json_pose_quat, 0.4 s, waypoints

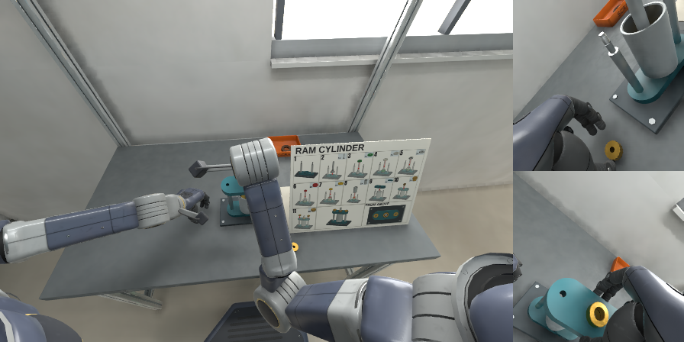R 436 -9 210, 0 -2 -100, 100 0 0, 53, tips 15 13 125, 24 80 126, 6 80 125, -10 43 56, -22 41 51. L 443 156 50, 0 0 -100, -94 34 0, 42, tips 15 -18 125, 24 -75 126, 6 -76 125, -10 -40 66, -21 -39 60. Base. Head -5 50. Camera 111 -5 648, 64 -6 -77, -9 -100 0
{"right": {"position": [0.436, -0.009, 0.210], "rotation": [0.008, 0.707, 0.707, -0.007], "gripper": 0.053, "thumb": [0.015, 0.013, 0.125], "index": [0.024, 0.080, 0.126], "middle": [0.006, 0.080, 0.125], "ring": [-0.010, 0.043, 0.056], "little": [-0.022, 0.041, 0.051]}, "left": {"position": [0.443, 0.156, 0.050], "rotation": [0.001, 0.576, -0.818, 0.001], "gripper": 0.042, "thumb": [0.015, -0.018, 0.125], "index": [0.024, -0.075, 0.126], "middle": [0.006, -0.076, 0.125], "ring": [-0.010, -0.040, 0.066], "little": [-0.021, -0.039, 0.060]}, "base": [0.000, 0.000, 0.000], "head": [-0.086, 0.872]}

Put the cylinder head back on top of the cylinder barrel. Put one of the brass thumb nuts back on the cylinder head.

{"right": {"position": [0.466, -0.005, 0.201], "rotation": [0.011, 0.708, 0.706, -0.003], "gripper": 0.038, "thumb": [0.017, 0.043, 0.118], "index": [0.022, 0.065, 0.123], "middle": [0.005, 0.065, 0.122], "little": [-0.021, 0.041, 0.051]}, "left": {"position": [0.443, 0.156, 0.051], "gripper": 0.043, "index": [0.024, -0.076, 0.126]}}
